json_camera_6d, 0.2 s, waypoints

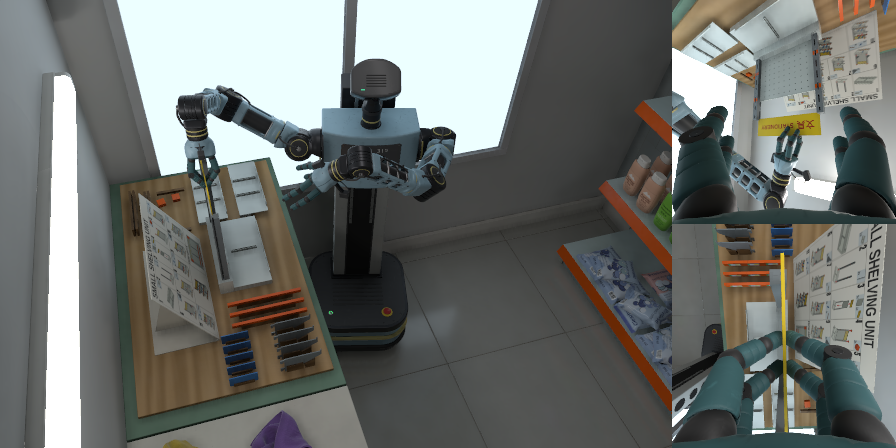R -376 -125 1767, 5 86 50, -96 17 -21, 0, tips 18 -6 130, 19 6 130, -19 7 130, -19 -6 130. L -109 -105 1737, -79 27 56, -25 69 -68, 112, tips 19 66 131, 19 -66 131, -19 -66 131, -19 66 131. Base. Camera 1611, 2 -68 -73
{"right": {"position": [-0.376, -0.125, 1.767], "rotation": [0.266, 0.473, -0.840, -0.963, 0.173, -0.207], "gripper": 0.000, "thumb": [0.018, -0.006, 0.130], "index": [0.019, 0.006, 0.130], "middle": [-0.019, 0.007, 0.130], "ring": [-0.019, -0.006, 0.130]}, "left": {"position": [-0.109, -0.105, 1.737], "rotation": [0.568, 0.669, 0.479, -0.246, 0.694, -0.676], "gripper": 0.112, "thumb": [0.019, 0.066, 0.131], "index": [0.019, -0.066, 0.131], "middle": [-0.019, -0.066, 0.131], "ring": [-0.019, 0.066, 0.131]}, "base": [0.000, 0.000, 0.000]}

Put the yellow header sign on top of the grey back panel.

{"right": {"position": [-0.377, -0.105, 1.788], "rotation": [0.268, 0.478, -0.836, -0.962, 0.170, -0.212], "gripper": 0.000, "thumb": [0.018, 0.019, 0.114], "index": [0.019, -0.032, 0.098], "middle": [-0.019, -0.031, 0.099], "ring": [-0.019, 0.032, 0.099]}, "left": {"position": [-0.109, -0.105, 1.737], "rotation": [0.568, 0.669, 0.479, -0.246, 0.694, -0.676], "gripper": 0.112, "thumb": [0.019, 0.066, 0.131], "index": [0.019, -0.066, 0.131], "middle": [-0.019, -0.066, 0.132], "ring": [-0.019, 0.066, 0.131]}, "base": [0.000, 0.000, 0.000]}
